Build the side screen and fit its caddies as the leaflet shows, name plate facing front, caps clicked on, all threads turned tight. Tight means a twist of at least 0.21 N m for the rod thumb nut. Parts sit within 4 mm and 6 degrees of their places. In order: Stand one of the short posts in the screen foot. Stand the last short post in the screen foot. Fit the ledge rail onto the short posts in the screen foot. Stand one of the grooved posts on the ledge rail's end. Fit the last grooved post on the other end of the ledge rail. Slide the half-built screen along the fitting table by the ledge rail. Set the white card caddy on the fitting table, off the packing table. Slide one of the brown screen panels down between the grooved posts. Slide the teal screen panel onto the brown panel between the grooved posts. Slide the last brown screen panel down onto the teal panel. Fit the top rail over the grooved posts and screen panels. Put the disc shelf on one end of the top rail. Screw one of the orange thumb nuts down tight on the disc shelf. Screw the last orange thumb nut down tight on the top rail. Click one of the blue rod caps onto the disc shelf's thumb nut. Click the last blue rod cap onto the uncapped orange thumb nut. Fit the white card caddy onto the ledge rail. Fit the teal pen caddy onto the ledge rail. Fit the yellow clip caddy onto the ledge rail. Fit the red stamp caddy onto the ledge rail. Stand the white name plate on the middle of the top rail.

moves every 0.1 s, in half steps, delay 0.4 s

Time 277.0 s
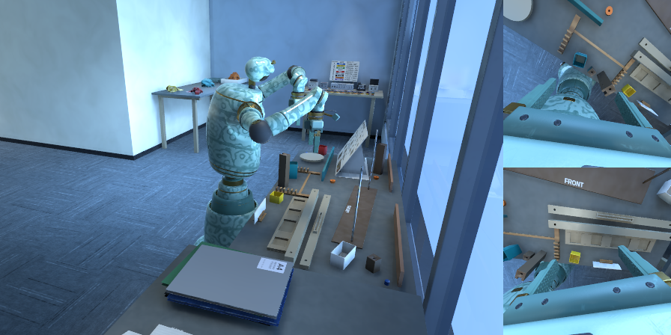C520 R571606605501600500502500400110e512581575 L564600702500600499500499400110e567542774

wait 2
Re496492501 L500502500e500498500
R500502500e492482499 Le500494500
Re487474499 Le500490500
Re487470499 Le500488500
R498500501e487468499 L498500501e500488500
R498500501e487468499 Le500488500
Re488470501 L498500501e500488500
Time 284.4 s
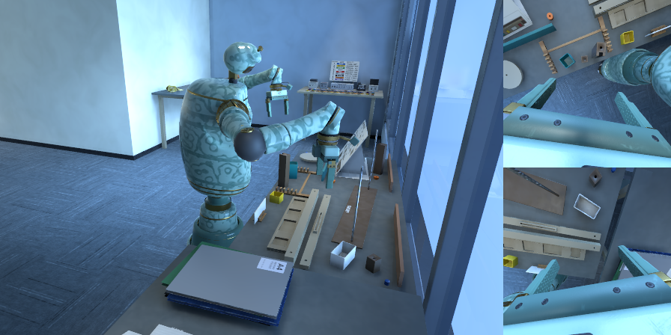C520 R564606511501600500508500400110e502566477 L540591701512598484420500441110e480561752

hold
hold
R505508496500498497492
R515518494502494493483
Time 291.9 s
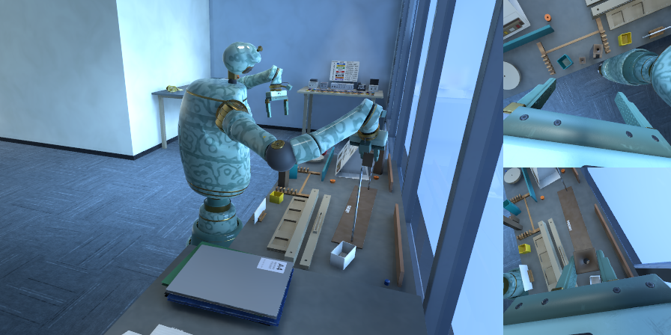C520 R606590534529580553588500452035e527576486 L539591700512598483420500441110e479561751

hold
hold
R500504500502500499500
R500510500
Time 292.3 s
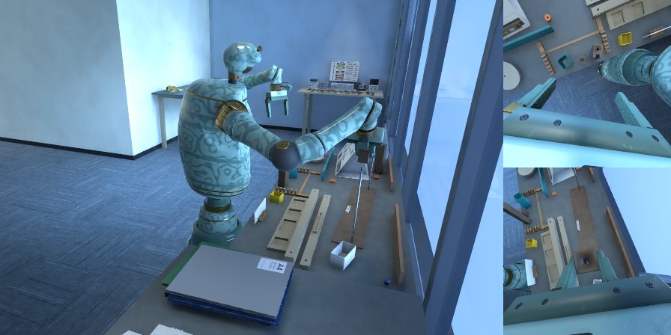C520 R605590539525580555591500459035e529577487 L539591700512598483420500441110e479561751

R500516503
R500518503
R500518503500500497500
R500516500
R499514498
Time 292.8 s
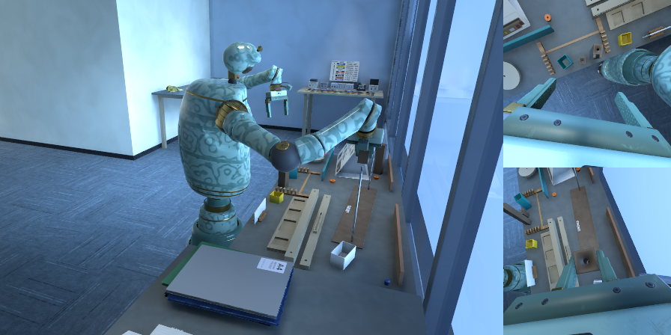C520 R605592539525580555591500459035e528577487 L539591700512598483420500441110e479561751

R499512498
R500510500
R500508500
hold
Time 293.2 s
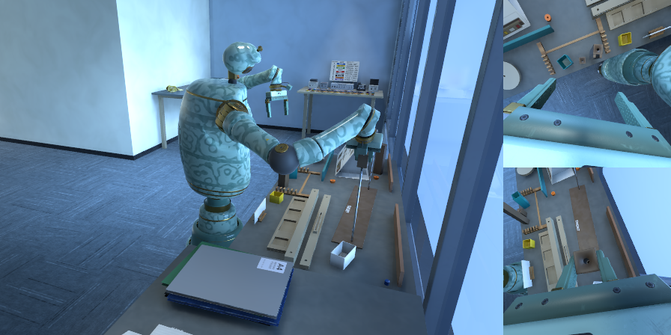C520 R605595540526579555591499459035e527579487 L539591700512598483420500441110e479561751

hold
hold
R499510498
R499524498
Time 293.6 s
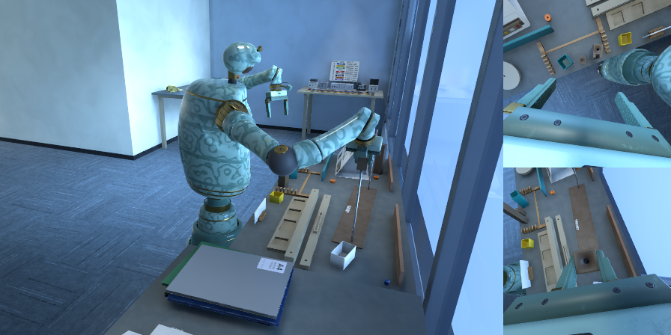C520 R605598540526579555591499459035e527580487 L539591700512598483420500441110e479561751

R499546498
R499562498
R499578498
R499584498
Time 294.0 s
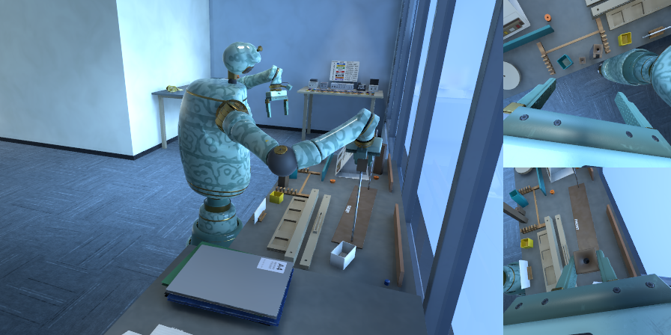C520 R605600540526579555591499459035e526580487 L539591700512598483420500441110e479561751

R499588498
R499588498
R499588498
R499586498
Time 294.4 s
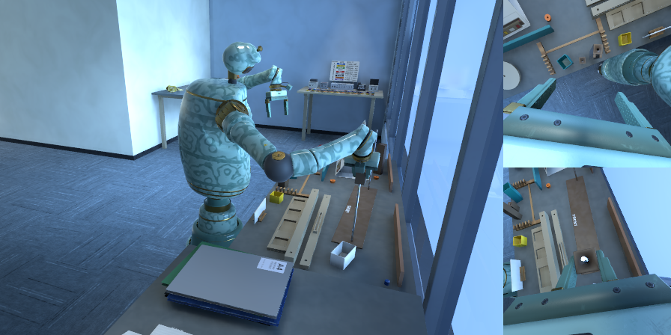C520 R605616540526579556591499459035e523587487 L539591700512598483420500441110e479561751

R499586498
R499586498
R499586498
R499586498
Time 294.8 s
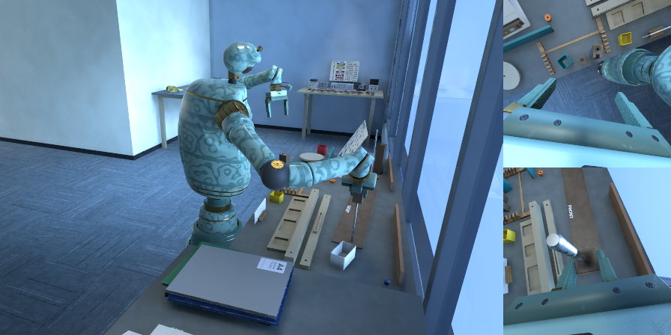C520 R605632540526579556591499459035e522592488 L539591700512598483420500441110e479561751

R499586498
R499586498e505530524
R499576498
R499564498
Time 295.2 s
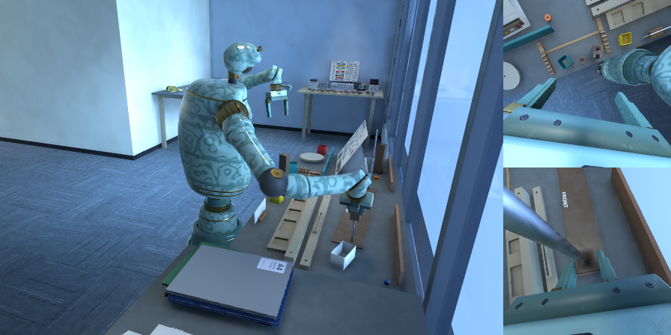C520 R606653540526579556591499459035e521602493 L539591700512598483420500441110e479561751

R499548498
R499532498
R499516498
R499508498
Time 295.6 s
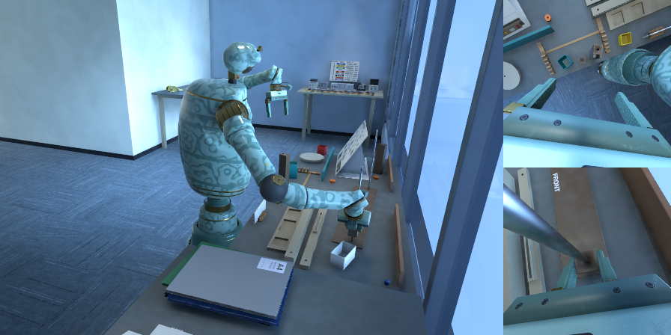C520 R606670540526579556591499459035e522609498 L539591700512598483420500441110e479561751

hold
hold
hold
R499502498500500500517
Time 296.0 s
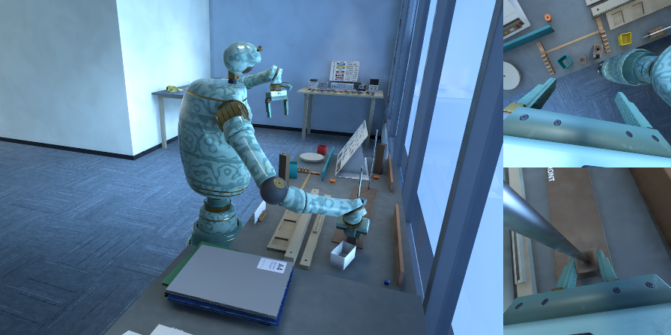C520 R606674540526579555591499459035e522611500 L539591700512598483420500441110e479561751

hold
hold
hold
hold
hold
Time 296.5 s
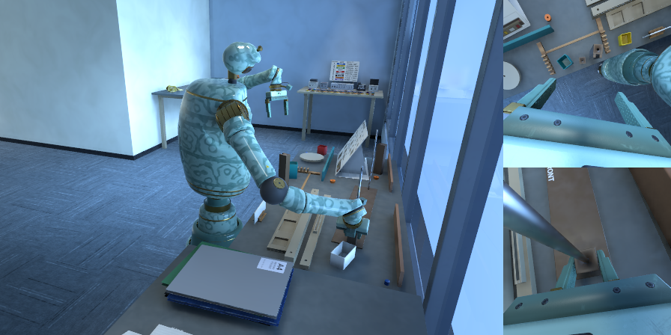C520 R606675540526579555591499458051e522611500 L539591700512598483420500441110e479561751

R498492497
R495484489
R490472480
R486460473
R481448467
R477438465500500503500
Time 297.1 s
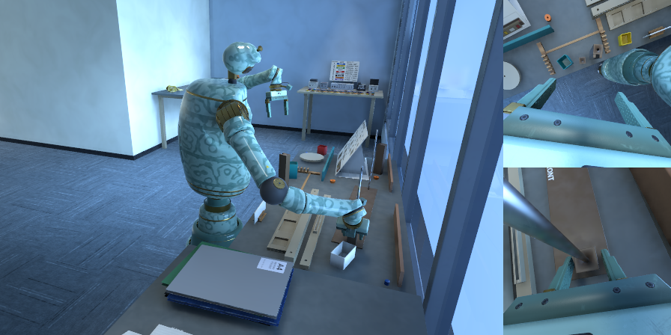C520 R606674539526579555591499458052e521610499 L539591700512598483420500441110e479561751

R468428469495500504500
R460424480494500505500
R449420491490500507500
R443416500488502507500
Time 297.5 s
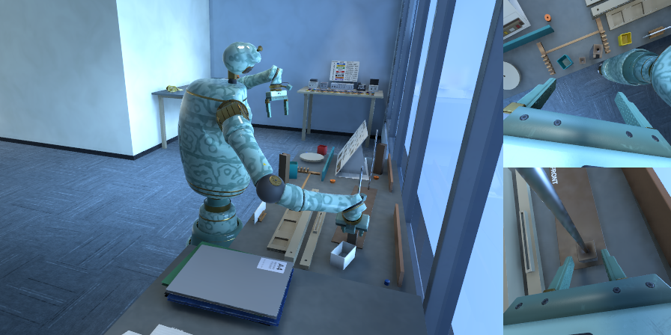C520 R602665533526579555591499458052e517604492 L539591700512598483420500441110e479561751

R438414503486502508500
R438414506487502509500
R438412506487502509500
R438412506486502508500
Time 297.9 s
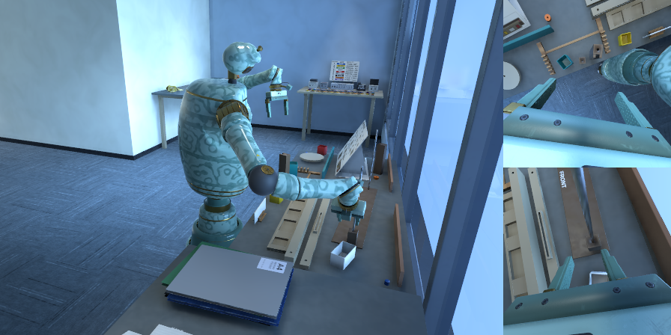C520 R595651529524583551591499458052e512594484 L539591700512598483420500441110e479561751

R438412506486500508500
R438412506487500509500
R438412506487502509500
R438412506487502509500
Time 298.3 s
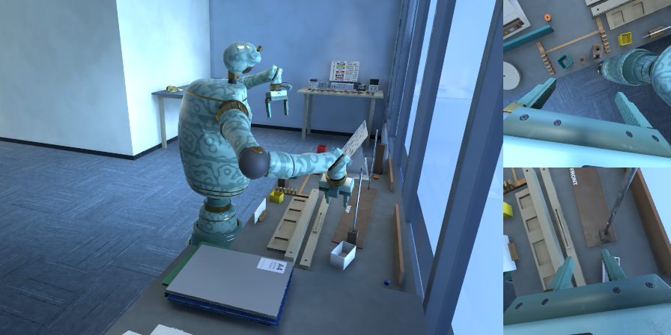C520 R580631530521589540589499455052e503573476 L539591700512598483420500441110e479561751

R438412506485502511500
R439416505485502511500
R448426503488502507500
R457438502490502507500
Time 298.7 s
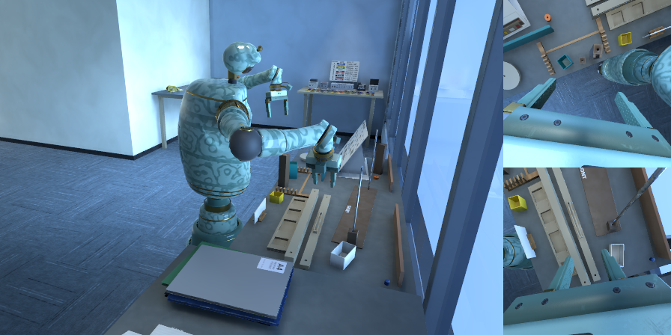C520 R568615531517594531589499454052e498563475 L539591700512598483420500441110e479561751

R468456501494500505500
R481474501495500504500
R490488500
R496496501
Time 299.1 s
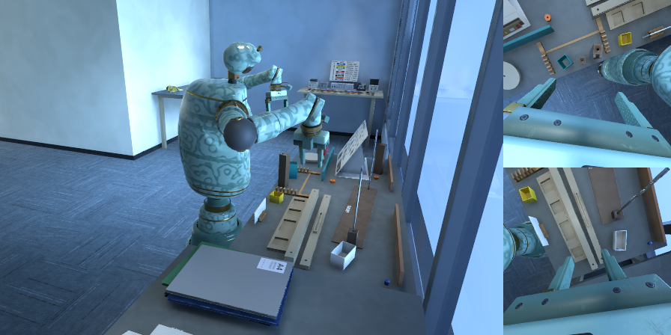C520 R554596532512597520588499452052e495557475 L539591700512598483420500441110e479561751

hold
hold
hold
B495503496
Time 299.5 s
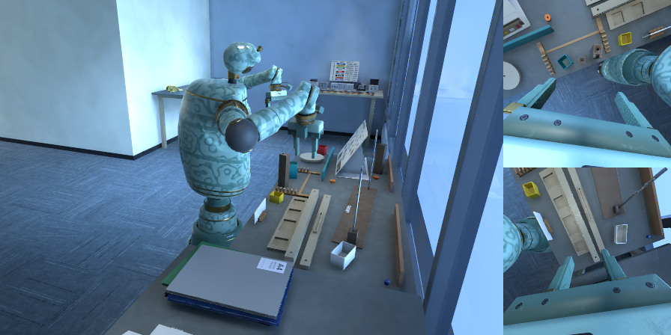C520 R551591533510598517588500452052e496558475 L539591700512598483420500441110e479561751

B487508490
B479514483
B471520477
B465525472
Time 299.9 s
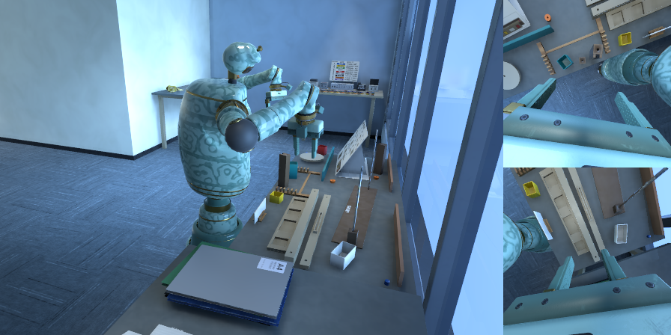C520 R551591533510598517588500452052e495558475 L539591700512598483420500441110e479561751

B461527469
B460528467
B460528467
B462527470
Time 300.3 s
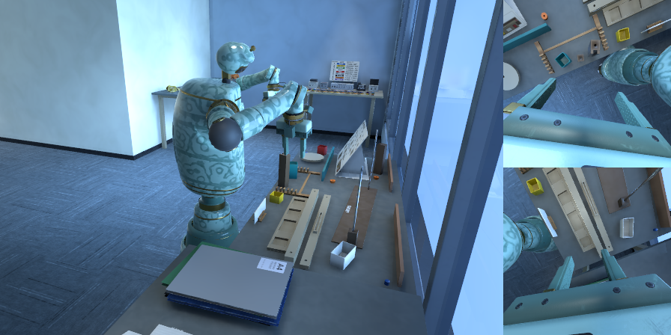C520 R536591534510598517585500447052e474558480 L534591701511598483416500445110e476561757

B467523474
B473518479
B481513485
B490507492
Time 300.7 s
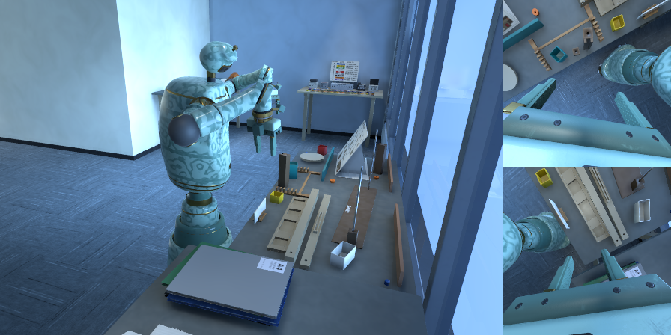C520 R514591538512598516580500440052e452558488 L526591705510598482412500452110e473561764

hold
hold
hold
hold
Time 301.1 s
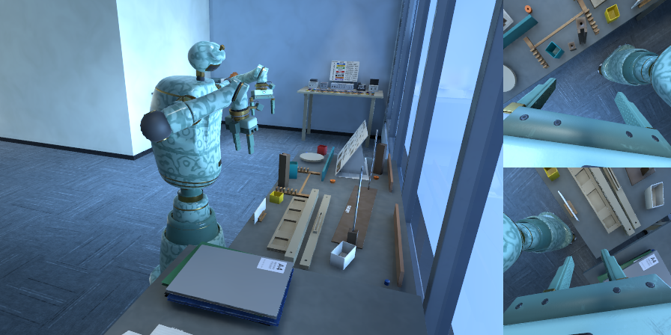C520 R496591542513598515576499435052e432558496 L519591708509598481409500458110e471561770

hold
hold
hold
hold
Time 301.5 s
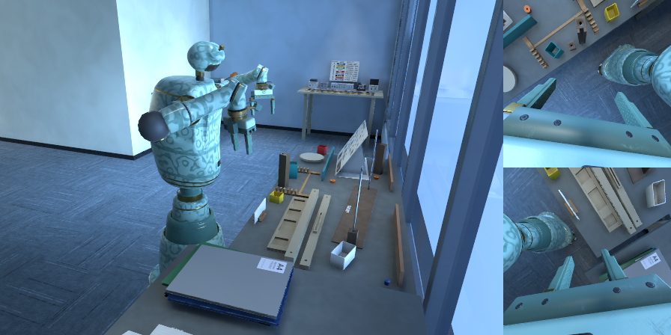C520 R496591542513598515576500435052e430558497 L519591708508598481409500458110e471561771

hold
L503508498499498498491
L508520497495496496481
L514538492492492493500
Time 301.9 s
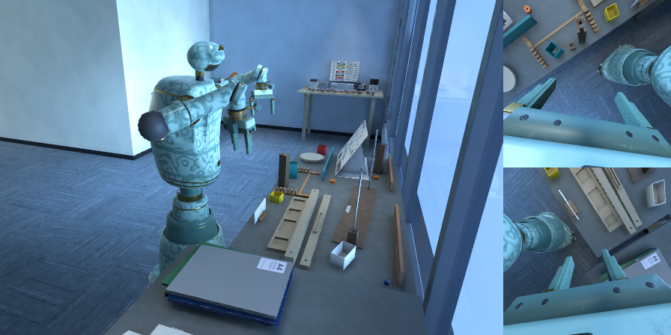C520 R496591543513598515576500435052e430558497 L519591708508598481409500458110e471561771

L519554489489488491491
L527572486485484486500
L533586484480480483490
L536592481479478481500
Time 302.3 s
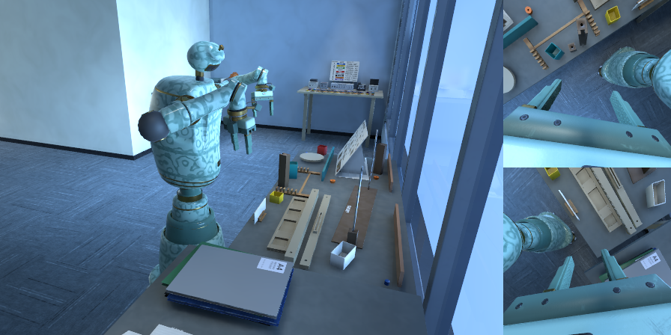C520 R496591542513598515576500435052e431558497 L521594708510597479410500456091e470561771

L537594483479478481491
L539594482480478480500
L539594482480478480490
L537592483479478481500
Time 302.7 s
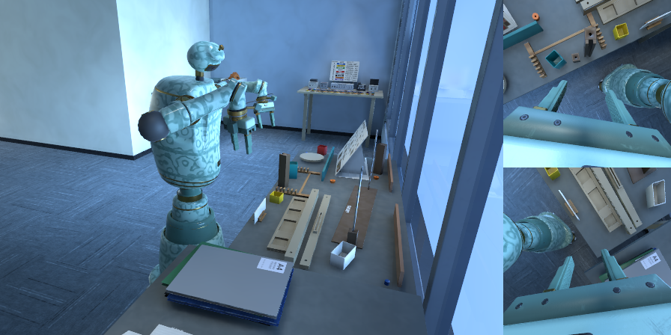C520 R496591543513598515576500435052e431558497 L527610704523593470416503445072e465564772

L535592484479478481494
L535586484481480481500
L531580485483482483500
L527572486482484486500
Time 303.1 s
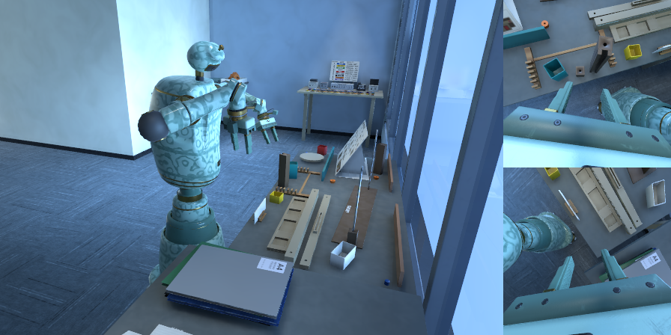C520 R496591543513598515576500435052e431558497 L537632700542583462428504430053e467566772

L522564486483486487500
L517548490487488489500
L511532492492492493500
L506516495495496496500
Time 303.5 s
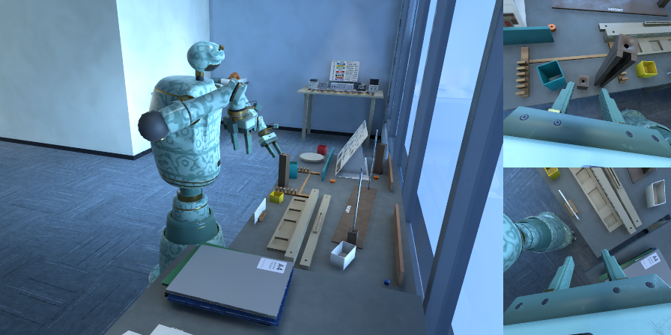C520 R496591543513598515576500435052e431558497 L544650697556572459439502421047e476572769

hold
hold
hold
L506508498
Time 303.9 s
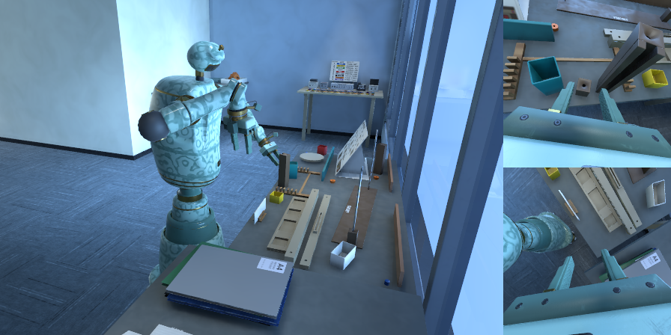C520 R496591543513598515576500435052e431558497 L547658696562566457443500418047e480578767

L511520495
L517536490
L522546486500500497500
L522550486
L521546487e527534476
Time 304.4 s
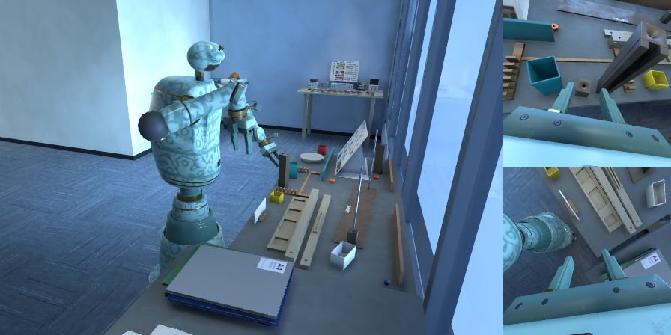C520 R496591543513598515576500435052e431558497 L548659695562566457443500418047e482579766

L516540488e523526478
L513534491
L508526494
L505516496
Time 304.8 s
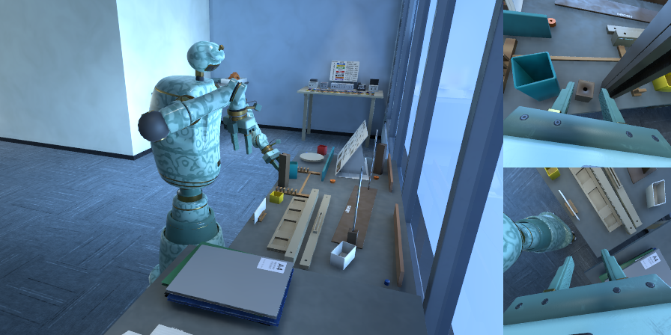C520 R496591543513598515576500435052e431558497 L552669693563565457443500418047e487587761

L502508499
hold
hold
L500498500500500500460
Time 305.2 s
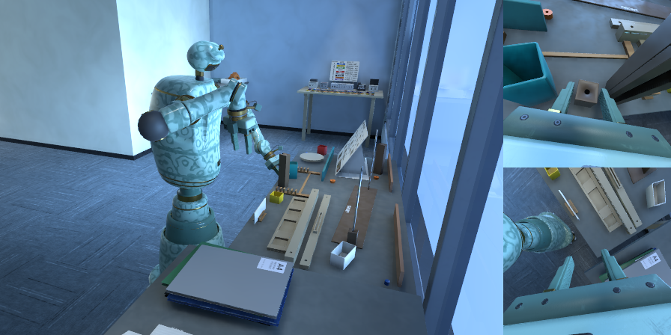C520 R496591543513598515576500435052e430558497 L555675691563565457443500418047e489591758

L500498500500500500460
L500500500500500500461
hold
hold
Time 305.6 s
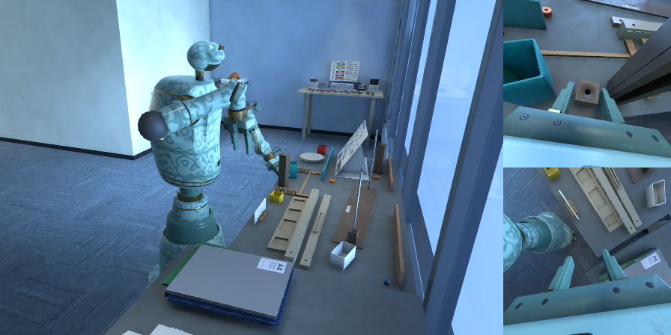C520 R496591543513598515576500435052e430558497 L555676691563565457443500418047e490592758

hold
L498492501
L500482500
L500468500
L503452500
L511434502500496500500
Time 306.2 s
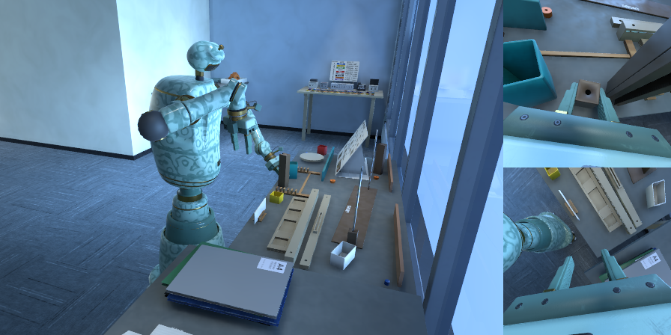C520 R496591543513598515576500435052e430558497 L556676691563565457443500418035e490592758

L518422504500492500500
L529414506500490500500
L539408509500486500500
L544402510500482500500e506454505
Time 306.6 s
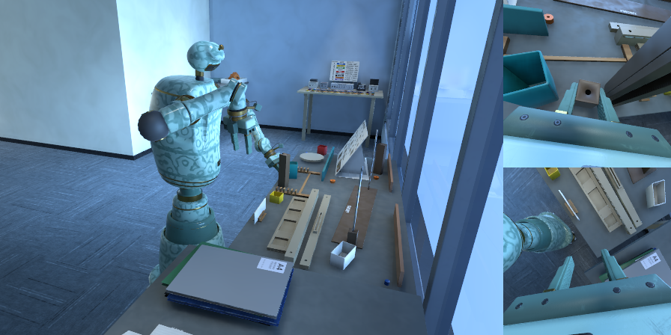C520 R496591543513598515576500435052e430558497 L556668691563565458444500417035e489585761

L547400510500482500500e508458501
L550400511500480500500e508460501
L549400509500480500500
L549400509500480500500
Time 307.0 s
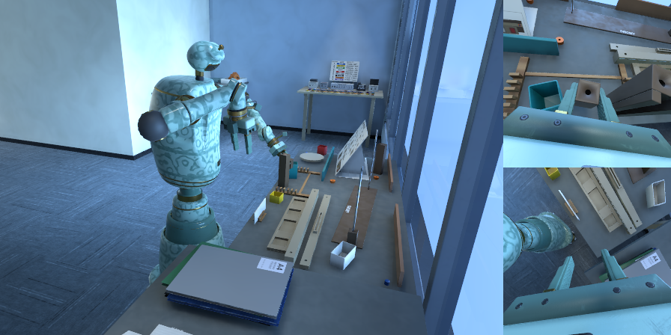C520 R496591543513598515576500435052e430558497 L561652692566565462450500413035e489578763

L549400509500482500500
L547400510500480500500
L547400510502480499500
L548400512502480499500e525462484
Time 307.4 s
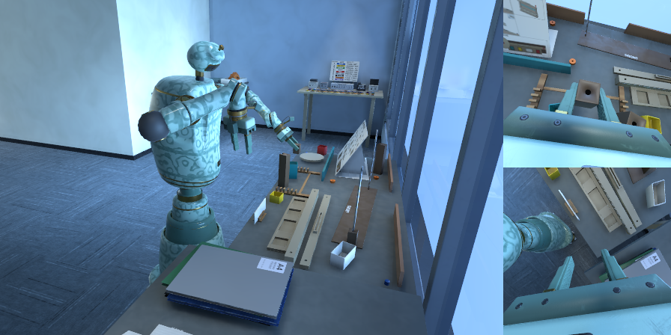C520 R496591543513598515576500435052e431558497 L571631694570565472463500407035e491569763

L548400512500480500500e527460480
L547398510500480500500e528458477
L544402510500482500500
L539414509502484499500
